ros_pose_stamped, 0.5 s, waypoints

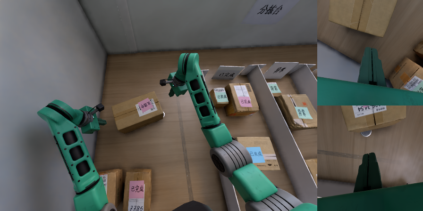R 490 -208 229, 0 23 -97, 100 0 0, 0. L 489 179 229, 0 -23 -97, -100 0 0, 0. Base. Camera 251 -23 829, 33 -15 -93, -41 -91 0
right_pose: {position: {x: 0.4900, y: -0.2079, z: 0.2292}, orientation: {x: -0.702, y: -0.703, z: -0.081, w: 0.083}}
right_gripper: {position: 0.0000}
left_pose: {position: {x: 0.4892, y: 0.1792, z: 0.2288}, orientation: {x: 0.703, y: -0.702, z: 0.082, w: 0.082}}
left_gripper: {position: 0.0000}
base: {forward: 0.0000, left: 0.0000, turn_left: 0.000}

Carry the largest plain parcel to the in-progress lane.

right_pose: {position: {x: 0.5164, y: -0.1928, z: 0.1320}, orientation: {x: -0.717, y: -0.689, z: -0.076, w: 0.072}}
right_gripper: {position: 0.0001}
left_pose: {position: {x: 0.5329, y: 0.1863, z: 0.1330}, orientation: {x: 0.688, y: -0.718, z: 0.072, w: 0.076}}
base: {forward: -0.0001, left: 0.0001, turn_left: 0.000}
